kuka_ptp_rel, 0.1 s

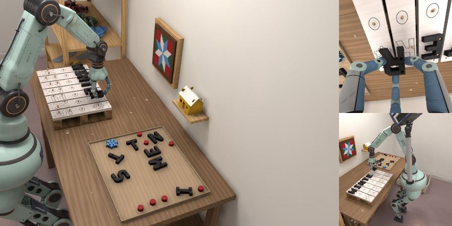R joints -22 15 115 -6 42 -22, 380 158 135, 0 -1 -100, 66 75 0, 42, tips 0 -30 147, 25 15 147, -24 14 146. Torso joints 246. Base. Camera -41 -1250 1077, 42 70 -58, 88 -46 9

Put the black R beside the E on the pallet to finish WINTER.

PTP_REL {A1 -1.08, A2 1.06, A3 -0.49, A4 -0.15, A5 -0.40, A6 0.63}
GRIP(27.5)
